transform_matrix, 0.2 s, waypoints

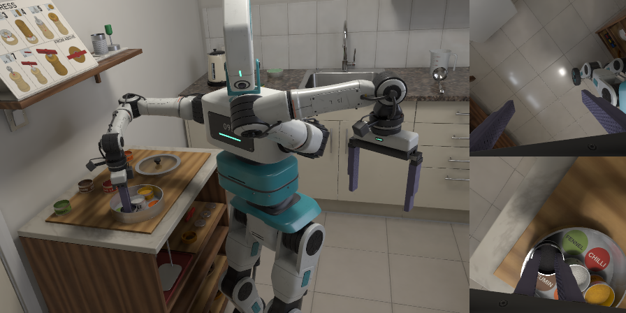R 406 -294 51, 0 0 -100, -52 -86 0, 26. L 138 507 288, 0 0 -100, 0 -100 0, 128. Base. Camera 909 885 811, -59 -68 -44, -72 69 -9
right matrix: 0.856 -0.517 0.000 0.406 -0.517 -0.856 0.000 -0.294 -0.001 0.000 -1.000 0.051; gripper: 0.026
left matrix: 1.000 0.000 0.000 0.138 0.000 -1.000 0.000 0.507 0.000 0.000 -1.000 0.288; gripper: 0.128
base: 0.000 0.000 0.000

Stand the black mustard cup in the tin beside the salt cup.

right matrix: 0.856 -0.518 -0.002 0.406 -0.518 -0.856 0.001 -0.294 -0.002 0.000 -1.000 0.050; gripper: 0.008
left matrix: 1.000 0.000 0.000 0.138 0.000 -1.000 0.000 0.506 0.000 0.000 -1.000 0.288
